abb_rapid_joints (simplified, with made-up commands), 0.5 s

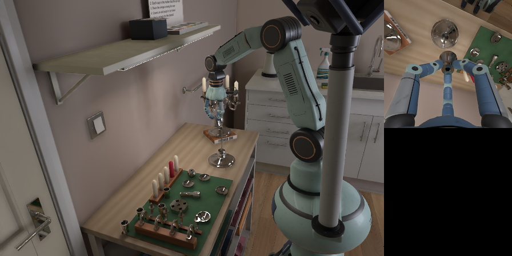R joints 29 15 101 4 60 -110, 408 -221 257, 0 2 -100, 18 98 1, 21, tips 0 -19 146, 16 9 146, -16 9 146. Torso joints 309. Base. Camera 34 921 775, 36 -83 -43, -92 -38 -4
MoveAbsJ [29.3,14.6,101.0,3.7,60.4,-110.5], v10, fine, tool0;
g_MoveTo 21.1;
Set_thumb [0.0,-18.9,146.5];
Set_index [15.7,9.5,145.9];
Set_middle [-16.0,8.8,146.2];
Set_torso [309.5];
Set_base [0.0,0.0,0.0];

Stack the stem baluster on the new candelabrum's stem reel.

MoveAbsJ [30.1,15.4,99.5,3.1,61.1,-110.9], v30, fine, tool0;
g_MoveTo 6.3;
Set_thumb [0.0,-2.2,138.5];
Set_index [-2.9,-1.5,134.2];
Set_middle [3.0,-2.9,134.4];
Set_base [0.0,-0.1,0.0];
